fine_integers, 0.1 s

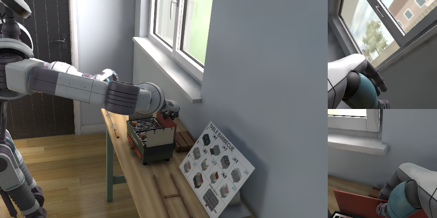R 776 -84 207, 7 48 -88, 100 -6 4, 0, tips 21 49 153, 29 67 154, 6 68 154. L 654 549 184, 60 41 -69, -56 -39 -73, 20, tips 21 -38 153, 30 -78 155, 6 -78 155. Base. Camera 43 -1601 1053, 38 82 -43, 92 -39 7
77567,-8353,20671,-20112,-19087,-5584,0,2142,4948,15275,2946,6678,15422,612,6780,15396,65411,54918,18367,-21056,11061,-4824,1958,2094,-3787,15291,2982,-7789,15473,628,-7780,15456,0,0,0

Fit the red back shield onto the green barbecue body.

77540,-8357,20561,-20110,-19088,-5589,0,2244,5750,14974,2946,6127,15221,612,6481,15245,65388,54900,18337,-21057,11061,-4826,2002,2176,-3757,15277,2982,-7863,15421,630,-7782,15452,18,-2,1
